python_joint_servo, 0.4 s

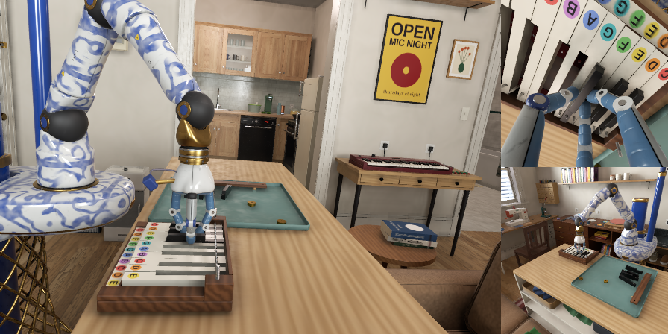R joints 40 29 2 107 -4 42 -125, 414 -290 918, 2 -5 -100, 0 100 -5, 12, tips 0 -18 148, 8 7 146, -10 7 146. Torso joints 529. Base. Camera 431 -933 1209, 14 97 -22, 99 -13 8
arm.servo_j([0.697, 0.498, 0.033, 1.864, -0.067, 0.736, -2.190])
arm.gripper.move(0.012)
arm.move_thumb(0.000, -0.018, 0.148)
arm.move_index(0.008, 0.007, 0.146)
arm.move_middle(-0.010, 0.007, 0.146)
torso.move(0.529)
base.move(0.000, 0.000, 0.000)

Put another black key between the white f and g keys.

arm.gripper.move(0.021)
arm.move_thumb(0.000, -0.023, 0.147)
arm.move_index(0.013, 0.010, 0.146)
arm.move_middle(-0.015, 0.010, 0.146)
